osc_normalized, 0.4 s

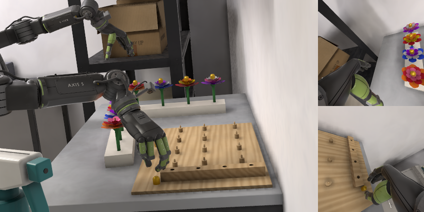R 266 -694 62, 0 0 -100, 11 -99 0, 28, tips 15 25 124, 24 68 125, 6 68 125, -10 40 66, -22 39 60. L 646 36 236, 0 0 -100, -100 0 0, 96, tips 15 12 123, 21 -106 124, 4 -106 125, -13 -107 122, -28 -104 102. Base. Camera -356 -1619 482, 56 79 -24, 80 -59 -10

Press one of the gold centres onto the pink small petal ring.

[-0.003, -0.002, -0.154, 0.000, 0.000, 0.000, 0.42, 0.000, 0.000, 0.000, 0.000, 0.000, 0.000, 0.000, 0.000, 0.000, 0.000, 0.000, 0.000, 0.000, 0.000, 0.000, 0.000, 0.000, 0.000, 0.000, 0.000, 0.000, -1.00, 0.000, 0.000, 0.000, 0.000, 0.000, 0.000, 0.000, 0.000, 0.000, 0.000, 0.000, 0.000, 0.000, 0.000, 0.000, 0.000, 0.000, 0.000]
